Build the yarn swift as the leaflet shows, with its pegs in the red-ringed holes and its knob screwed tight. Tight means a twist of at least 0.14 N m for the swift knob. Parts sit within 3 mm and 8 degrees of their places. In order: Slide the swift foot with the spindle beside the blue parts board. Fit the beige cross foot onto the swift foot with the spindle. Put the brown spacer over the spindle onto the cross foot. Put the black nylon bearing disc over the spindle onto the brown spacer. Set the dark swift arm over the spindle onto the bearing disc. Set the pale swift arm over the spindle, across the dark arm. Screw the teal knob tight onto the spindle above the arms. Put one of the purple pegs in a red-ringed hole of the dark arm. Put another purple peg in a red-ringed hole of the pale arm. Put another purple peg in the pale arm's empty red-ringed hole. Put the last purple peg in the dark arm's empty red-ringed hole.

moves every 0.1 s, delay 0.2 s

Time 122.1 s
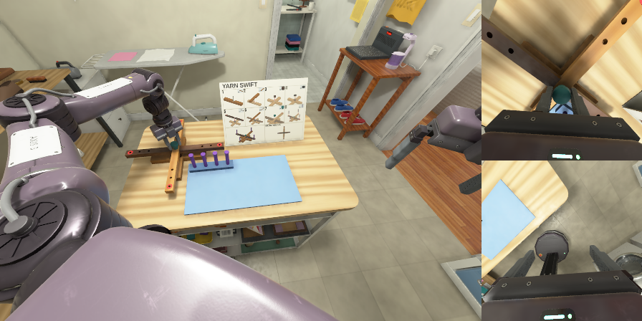C551 R587573300500600500588500453110e601502226 L424643388501600500575500566033e400556321 E528551

L500498498500500500494
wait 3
L501499499500522500500
L501500499501544500500
Re499500504 L501501498501551500500e503496503
L500502498501551500500
L500502499500552500500
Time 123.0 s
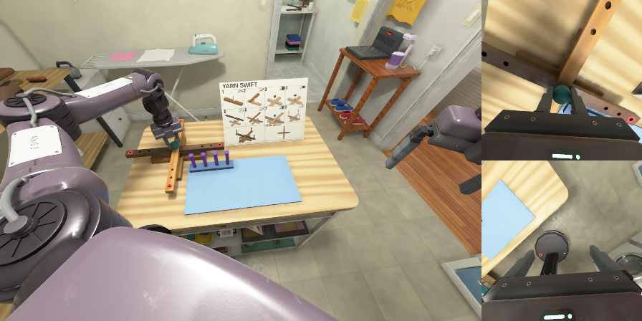C551 R587573300500600500588500453110e601502226 L424643388501600500592499538032e400556321 E528551

L500502498500550500500
L500502498500537500500
L500502498500524500500
L500502498500518500500
L500502498500517500500
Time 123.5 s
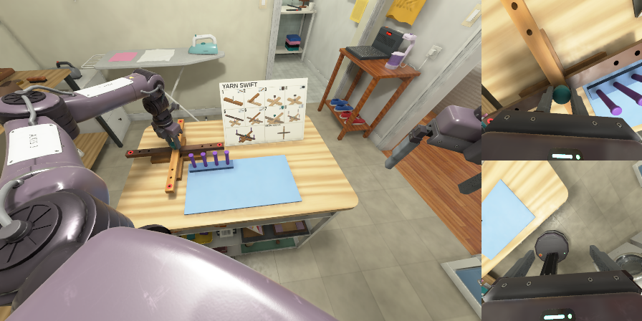C551 R587573300500600500588500453110e601502226 L424643389501600500590499457032e400555321 E528551

L500502499500517500500
L500502499500519500500
Re499500503 L500502499501531500500e503496502
L500502499501545500500
L500502499500551500500
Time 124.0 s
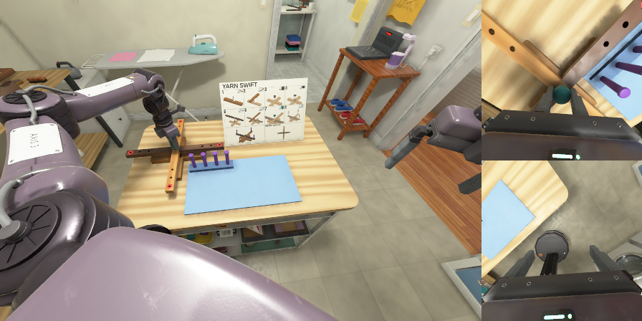C551 R587573300500600500588500453110e601502226 L424643389501600500566499425032e401555322 E528551

L500502499501551501500
L500502499501551500500
L500502499501552500500
L500502499501552500500
L500502499501552500500e502495501
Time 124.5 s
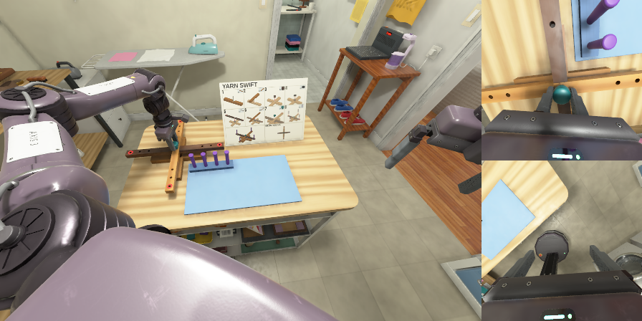C551 R587573300500600500588500453110e601502226 L424643389501600499481500402032e401553322 E528551

L500502499501552500500
L500502499501551500500
L500502499500552499500
L500502499500552499500
L500502499501551500500
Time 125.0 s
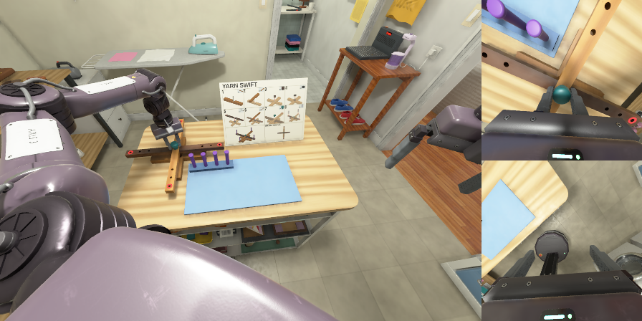C551 R587573300500600500588500453110e601502226 L424643389500600500408500462032e401551322 E528551

L500501499501551500500e503496502
L500501499500552499500
L500500499500550500500
L500500499500537500500
L500499499500524500500
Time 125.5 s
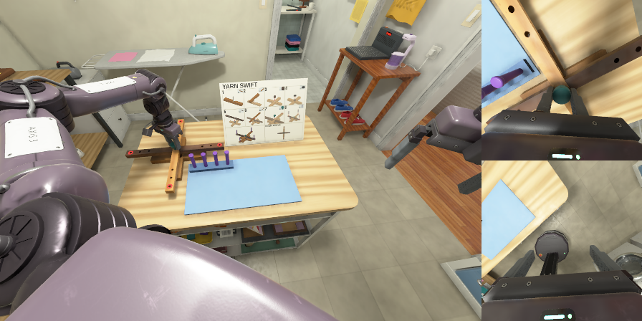C551 R587573300500600500588500453110e601502226 L424643389500600500417501556032e402550322 E528551

L501499499501518500500
L501499499501517500500
L501499499500517500500
L500498499500516500510e503495502
L500498499501510500500
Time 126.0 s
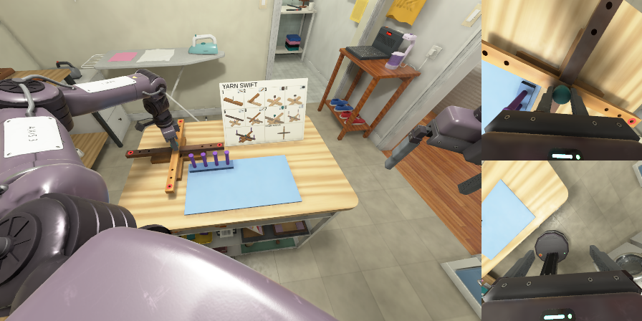C551 R587573300500600500588500453110e601502226 L424643388500600500455500589032e402550322 E528551

hold
hold
hold
L501499498500500500500
L501499498500496500500
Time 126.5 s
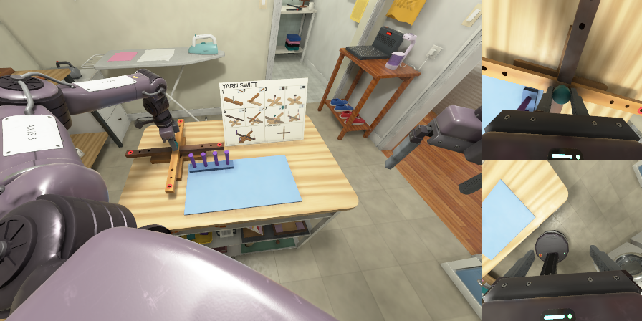C551 R587573300500600500588500453110e601502226 L424643388500600500469500595039e402548322 E528551

L500499498500478500500
L500499498500459500500
L500499498500450500500
L500499498500448500500
L500499499500449500500
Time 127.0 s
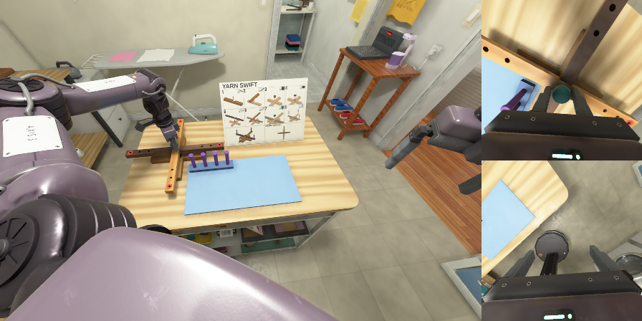C551 R587573300500600500588500453110e601502226 L424643388501600500441500580042e401549321 E528551

L501499499500449500500e504501503
L501499498500448500500
L501498498500448500500
L500499498499449500500
L500499498500448500500
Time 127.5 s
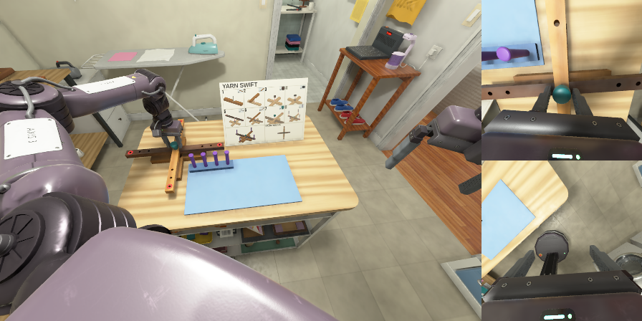C551 R587573300500600500588500453110e601502226 L424643388501600500400501495042e401551321 E528551

L500499499500448500500
L500499499500449500500e503500502
L501499498500449500500
L501498499500448500500
L500499498499448500500
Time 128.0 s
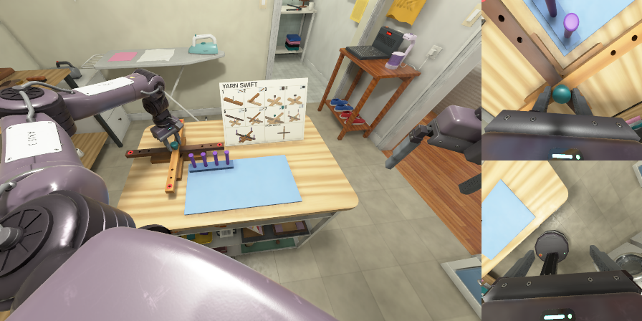C551 R587573300500600500588500453110e601502226 L424643388501600500449500414042e401552321 E528551

L500499498499449500500
L500499499500449500500
L500498499500448500500
Re499500503 L501498498500448500500e504499503
L501499498499449500500
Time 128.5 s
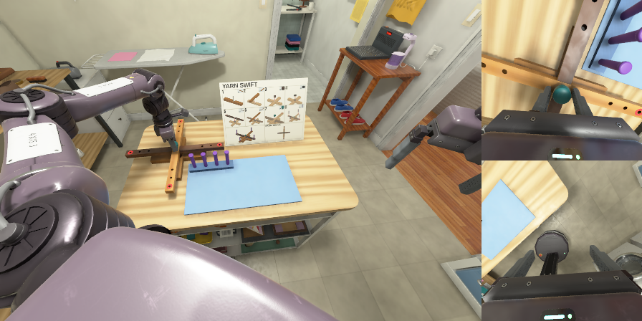C551 R587573300500600500588500453110e601502226 L424643388501600500543500410042e400554321 E528551

L501499499500449500500
L500499498500448500500
L500499498499448500500
L500499498499449500500
L501499498500449500500
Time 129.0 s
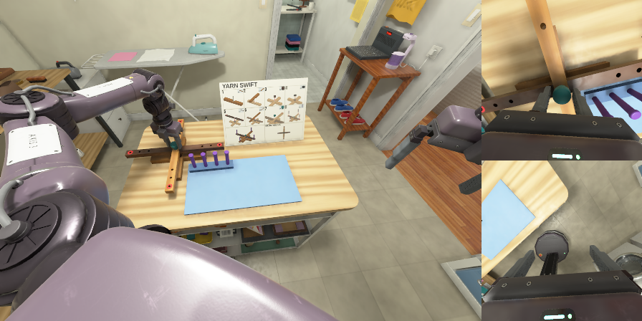C551 R587573300500600500588500453110e601502226 L424643388501600500599499487042e400555321 E528551

L500499498500452500500e501499502
L500498499500470500500
L501498499
hold
L500499499500500500484
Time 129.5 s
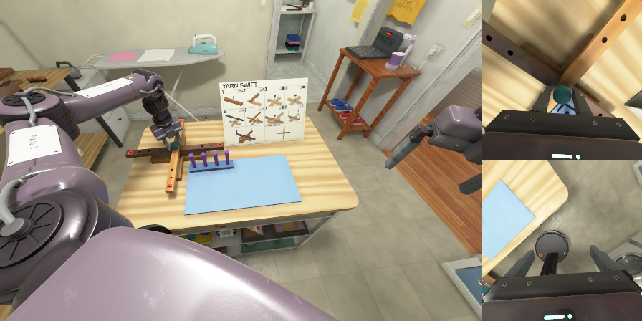C551 R587573300500600500588500453110e601502226 L424643388501600500576500565042e400555321 E528551

hold
L501499498
hold
hold
hold
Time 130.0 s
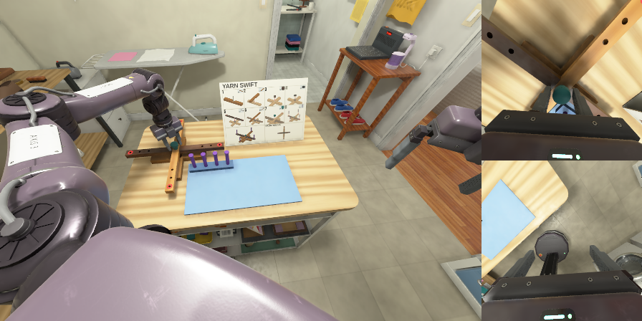C551 R587573300500600500588500453110e601502226 L424643388501600500575500566042e400555321 E528551

hold
hold
L500499499501522500500
L500500499501544500500
L500501499501551500500
L500502499501551500500
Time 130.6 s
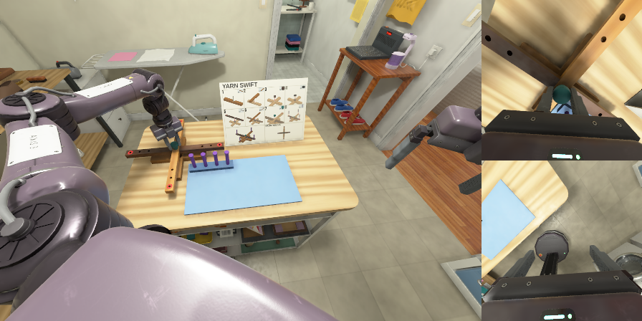C551 R587573300500600500588500453110e601502226 L424643388501600500583499556032e400555321 E528551

L500502499500551500500
L500502499500551500500
L500502499500551500500e503497503
L500502499500551500500
L500502499501551500500
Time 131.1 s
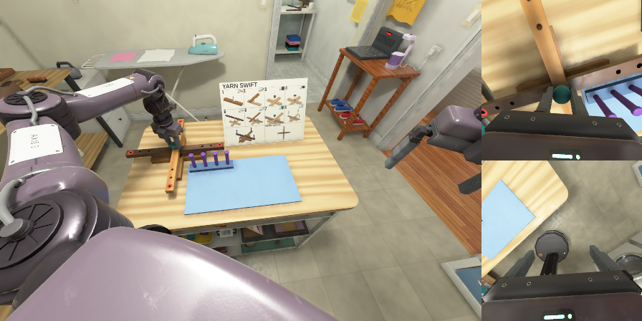C551 R587573300500600500588500453110e601502226 L424643389500600500596499472032e401555322 E528551

L500502499501551500500
L500502499500551500500e503497503
L500502499500551500500
L500502499501552500500
L500502499501552500500
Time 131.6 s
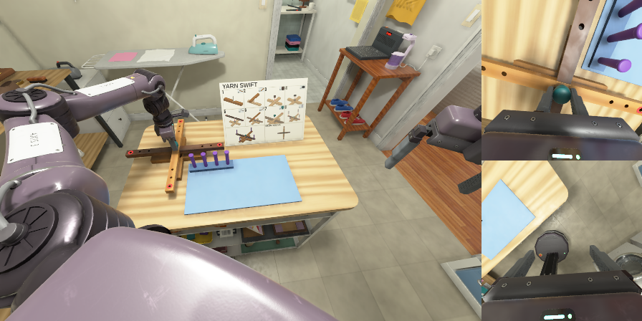C551 R587573300500600500588500453110e601502226 L424643389500600500521499402032e401554322 E528551

Re499500502 L500502499501551500500e503496502
L500502499501551500500
L500502499500551500500
L500502499500551499500
L500502499501551499500
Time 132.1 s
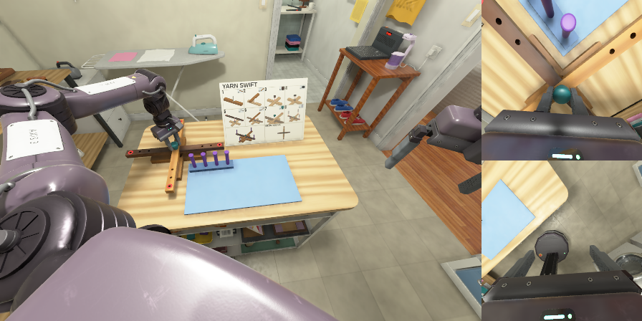C551 R587573300500600500588500453110e601502226 L424643389500600500431500428032e401552322 E528551

L500502499501551500500
L500502499501551500500e502495501
L500502499500549499500
L500502499500538500500
L500502499500526500500
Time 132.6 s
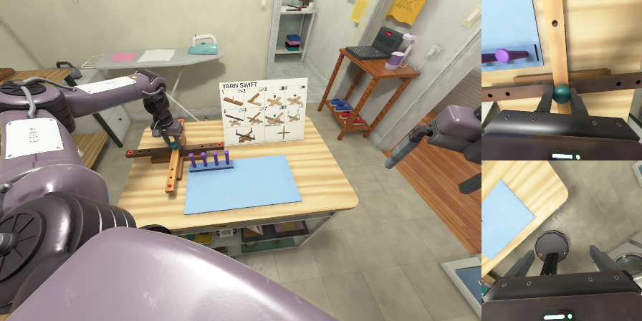C551 R587573300500600500588500453110e601502226 L424643389500600500401500517032e401550322 E528551

L500502499500520500500
L500502499500519500500
L500502498500519500500
L500502498500520500500
L500502499500520500500
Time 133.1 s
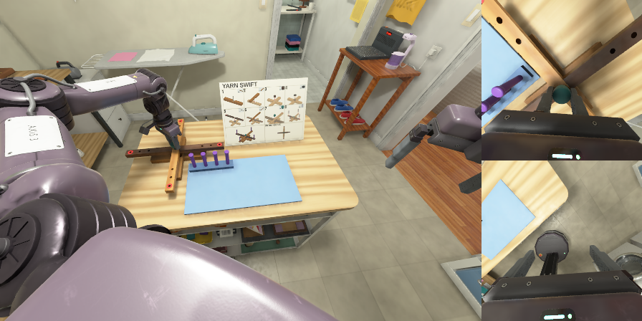C551 R587572300500600500588500453110e600502226 L424643389500600500423500564032e402549322 E528551

L500503499500519500500
L500503499501519500500
L500503498501519500500
L499502498500512500500
L499502498
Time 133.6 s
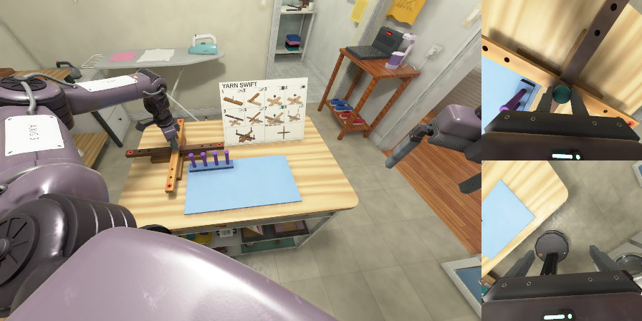C551 R587573300500600500588500453110e600502226 L424643389500600500451500587033e402549322 E528551

hold
hold
L499500498
L499499498500500500515
hold
hold
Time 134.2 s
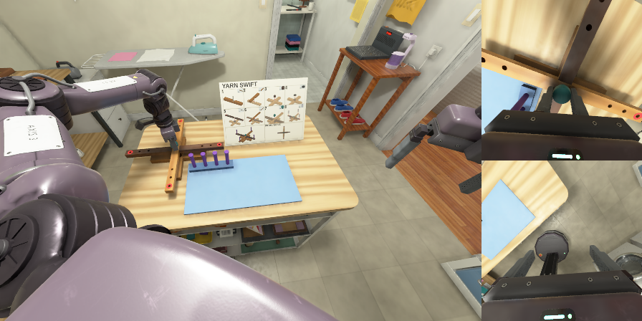C551 R587572300500600500588500453110e600501226 L424643389500600500460500592032e402549322 E528551

hold
hold
hold
L501498499500500500480
hold
hold
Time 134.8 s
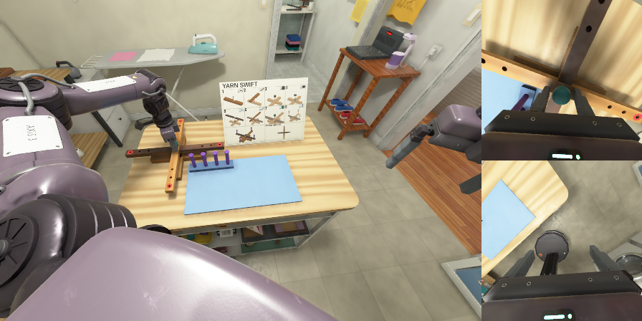C551 R587572300500600500588500453110e601502226 L424643388500600500460500592047e402549322 E528551

hold
hold
hold
hold
hold
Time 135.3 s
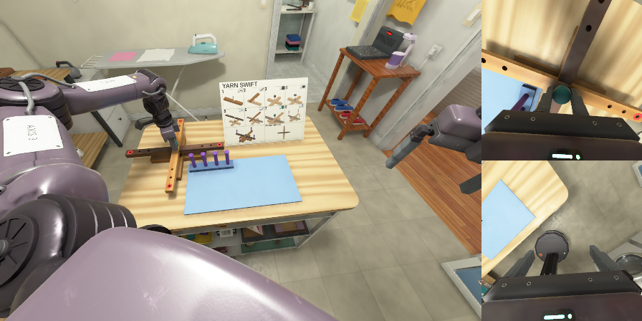C551 R587572300500600500588500453110e601502226 L424643388500600500460500592033e402549322 E528551

L500499498500500500494
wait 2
L500499498500506500500
L500499498500510500510
L501499499500508500500
L501499499
hold
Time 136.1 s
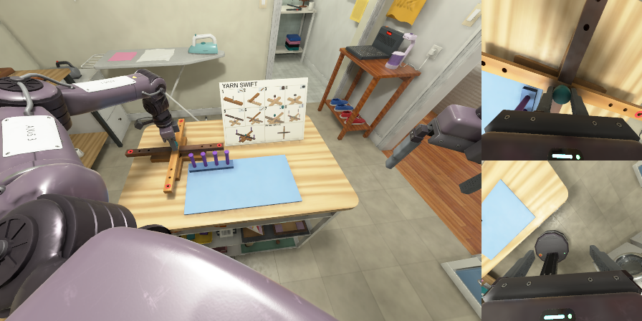C551 R587572300500600500588500453110e601502226 L424643388500600500467500595032e401549321 E528551

hold
hold
L500499498500496500500
L500499498500478500500
L500499498500458500500
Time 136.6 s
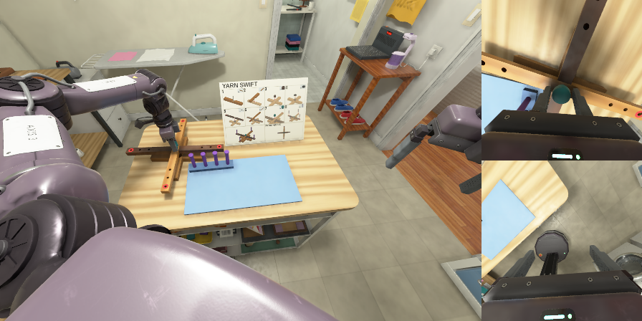C551 R587572300500600500588500453110e601502226 L424643388500600500470500595042e402549322 E528551

L500499498500449500500
L501498498500452500500
L501498499500470500500
L500499499
hold
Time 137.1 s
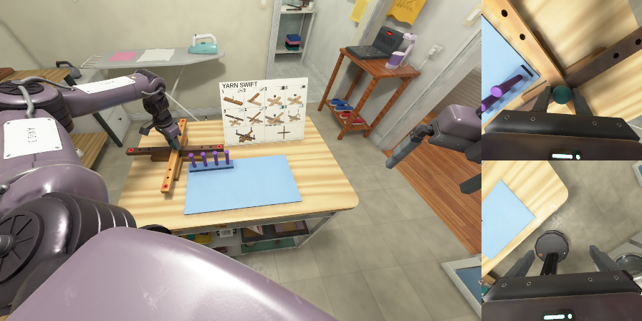C551 R587572300500600500588500453110e601502226 L424643388501600500415501553042e401551321 E528551

L500499498500500500485
hold
hold
hold
hold
hold
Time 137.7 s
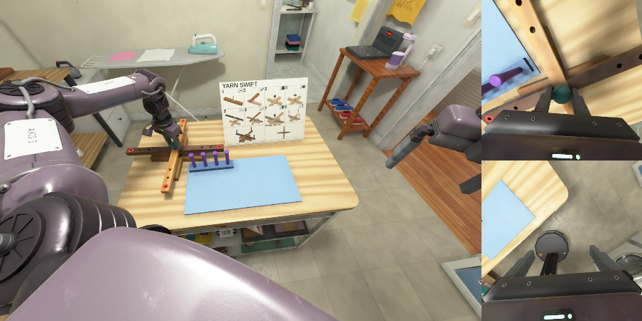C551 R587572300500600500588500453110e601502226 L424643388501600500411501545033e401551321 E528551

hold
L501499498500500500494
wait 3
L501500498500501500500
L501501498500507500500
L501502498500513500500
L500502498500516500500
L500502499500517500500
L500502499500517500500
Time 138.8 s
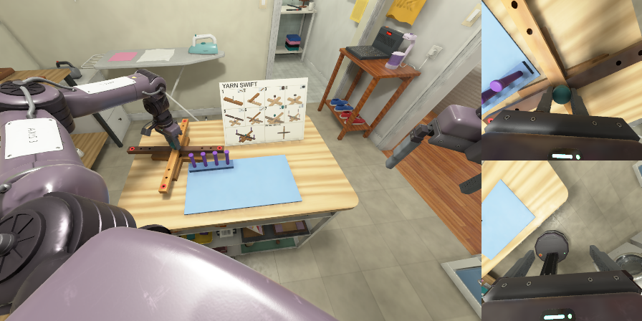C551 R587572300500600500588500453110e601502226 L424643388501600500415501553033e401551322 E528551

L500502499500517500500
L500502499501517500500
L499502499501516500500
L499502498500510501500
L499502498500504501500
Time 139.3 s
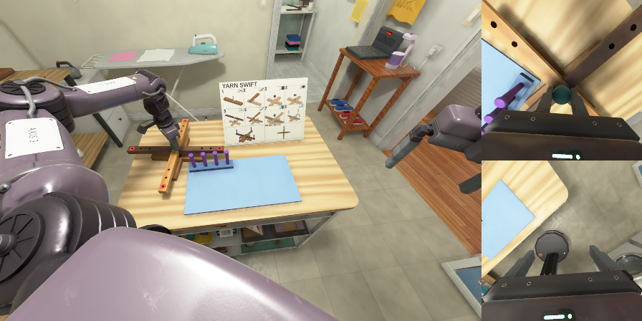C551 R587573300500600500588500453110e600502226 L424644389501600500437501577033e401551322 E528551

hold
hold
L499500499
L499499499500501500515
L499498499
hold
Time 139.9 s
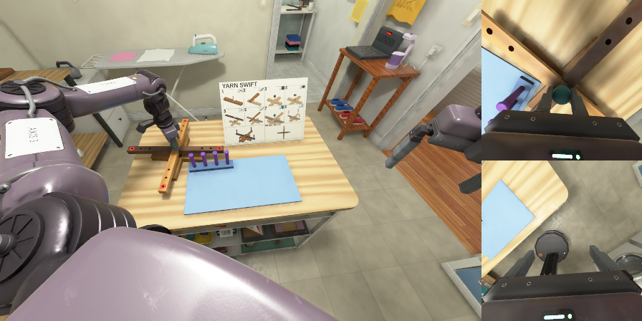C551 R587573300500600500588500453110e600501226 L424644388501600500441500581032e401550322 E528551

hold
hold
hold
L501499498
hold
hold
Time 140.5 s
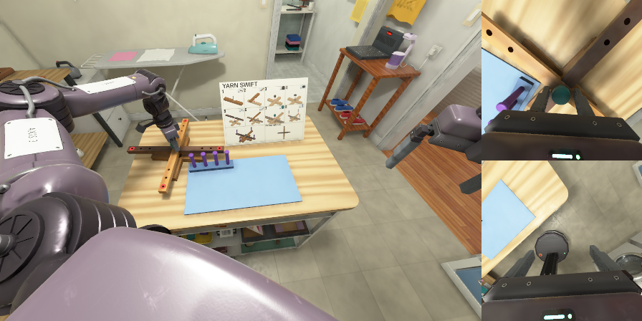C551 R587572300500600500588500453110e601502226 L424643388501600500441500581047e401550321 E528551

L500487498
L501475498500499500500
L504472497500494500500e501491500
L507476495500489500500
L509481494500485500500
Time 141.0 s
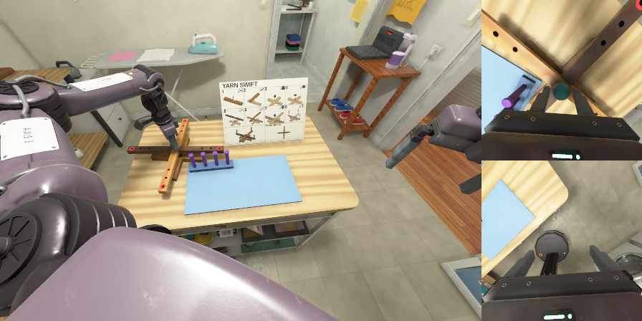C551 R587572300500600500588500453110e601502225 L424638388501600500441500581047e400549320 E528551

L509486495500483500500
L509489495500482500500
L509490494500482500500
L510490494500482500500
L510491494500483500500e504494503
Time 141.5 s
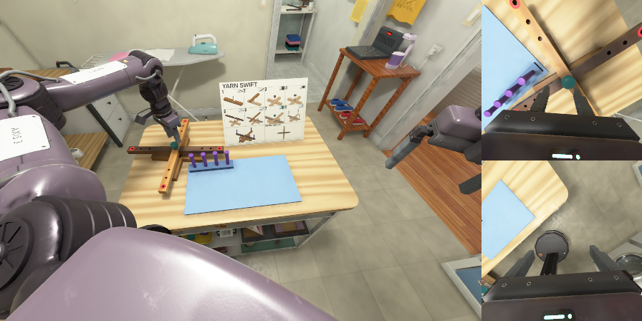C551 R587573300500600500588500453110e601502226 L428629386501600500421500561047e399548319 E528551

L510491494500485500500e505489503
L510492495500489500500e505490503
L506495496500494500500
hold
hold
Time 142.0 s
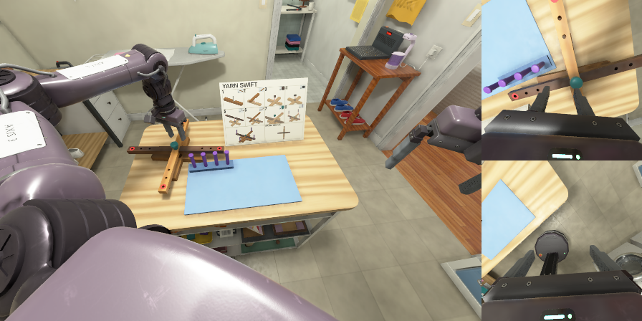C551 R587573300500600500588500453110e601502226 L434625384501600501406500535047e400545319 E528551

hold
B500501501
B502507509
B506519523
B509533538
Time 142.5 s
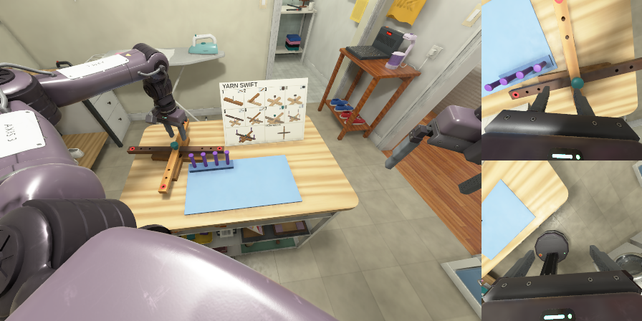C551 R587573300500600500588500453110e601502226 L434625384501600500406500534047e400544319 E528551

B511543548
B512547554
B512546554
B510541547
B508531536
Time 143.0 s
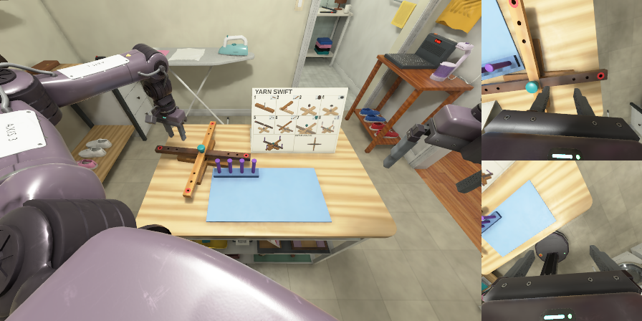C551 R586573301500600500588500453110e597502231 L433625384500600500406500534047e394545320 E528551

B504517521
hold
hold
hold
hold
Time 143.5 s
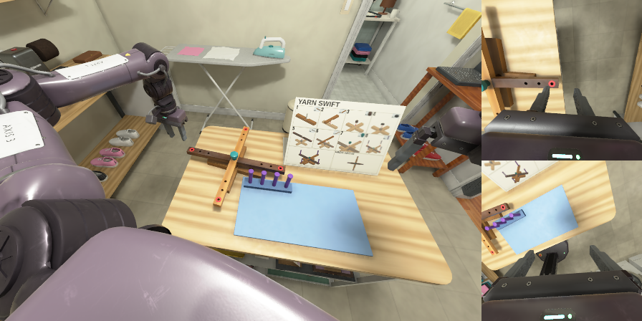C551 R588573299501600500588499453110e603502223 L435625383501600500406501534047e401544318 E528551

hold
hold
hold
hold
hold
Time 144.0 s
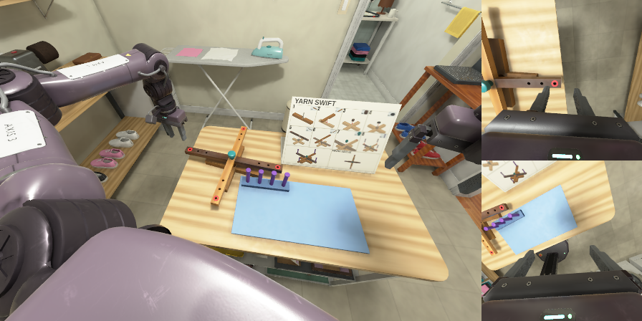C551 R587573300500600500588499453110e601502226 L434625384501600500406501534047e400544319 E528551

hold
L509500495500499500492
L519502490500497500500
L528502486500492500500
L534502483500488500500
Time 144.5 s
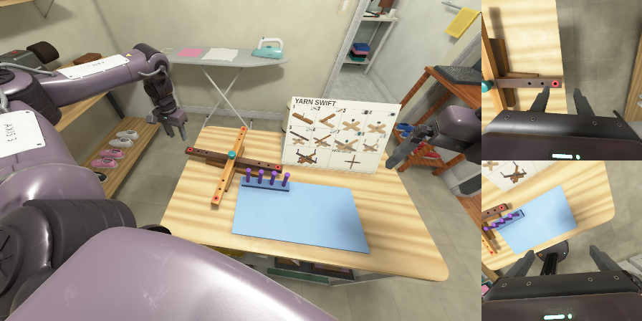C551 R587573300500600500588500453110e601502226 L435625383501600500406501533047e400544320 E528551

L538502482500485500500
L538502482500483500500
L538502482500483500500
L537503481500483500500e517495512
L537502482500483500500e518493512
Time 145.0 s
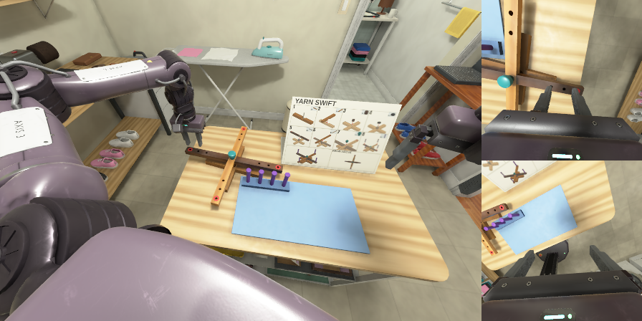C551 R587573300500600500588500453110e601502226 L454627375500600501401500510039e403544323 E528551

L538502482500483499500e523490513
L539502481500483499500e525490513
L538502481500483500500e526493513
L538502482500483500500
L537503482500483500500
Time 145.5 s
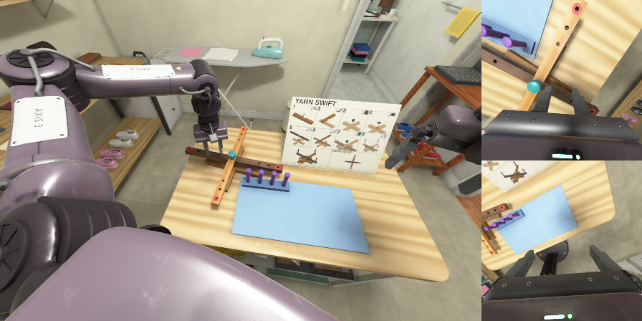C551 R587573300500600500588500453110e601502226 L474629365500600501402500478039e413540329 E528551

L537503482500483500500e530497512
L537503482500484499500e533492510
L537502483500486499500e535494509
L533503484500490500500e532499508
L523508488500494500500e524503506
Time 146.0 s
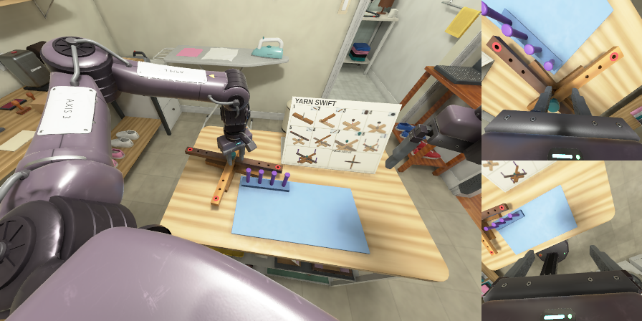C551 R587573300500600500588500453110e600502226 L495631356500600500414500449039e428538335 E528551

L512511493
L504507497
R498499499 L500502499
hold
hold
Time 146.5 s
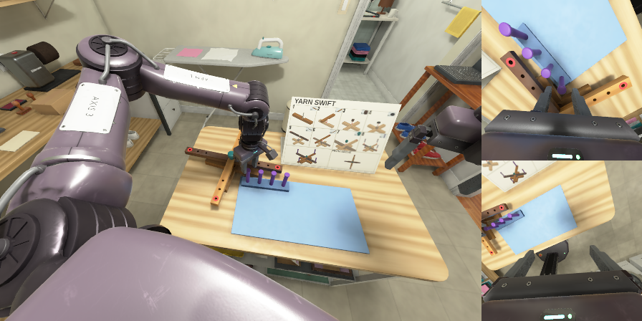C551 R587573300500600500588500453110e600502226 L506635351500600500420500440039e438538337 E528551

hold
hold
hold
L498500500
hold
hold
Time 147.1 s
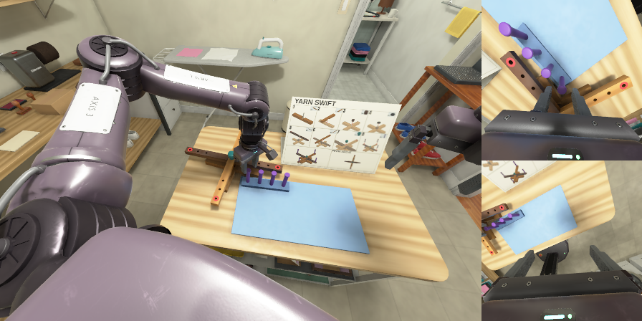C551 R587573300500600500588500453110e600502226 L506635351500600500420500440039e438539337 E528551

hold
L499505499
L499511500
L499517500
L499520499
